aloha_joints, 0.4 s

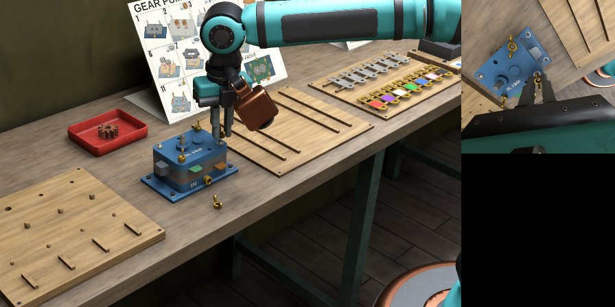R joints 19 3 96 0 82 -115, 651 -206 110, 0 1 -100, -100 -9 0, 15. Camera 937 951 795, -22 -82 -53, -97 24 3
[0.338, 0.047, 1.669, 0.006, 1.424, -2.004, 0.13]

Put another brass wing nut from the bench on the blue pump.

[0.338, 0.052, 1.671, 0.001, 1.416, -2.027, 0.00]
